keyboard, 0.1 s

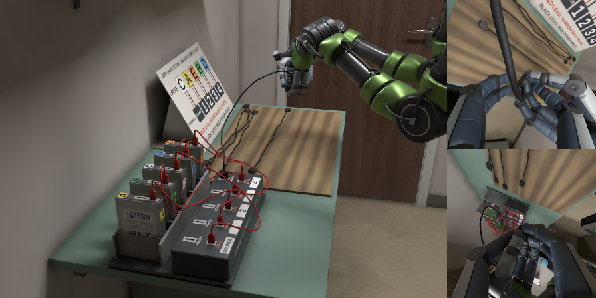R 189 444 1379, -38 66 -65, 89 45 -6, 12, tips 0 -16 146, 12 9 146, -12 17 147. L 193 442 1364, -14 92 37, -15 -39 91, 31, tips 0 25 145, 12 -24 147, -12 -23 147. Base. Camera 690, -1 43 90, 100 2 0

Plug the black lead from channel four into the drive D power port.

R> x12 L> x13 thumb 0 -19 -1 index 0 19 -2 middle 0 -19 0
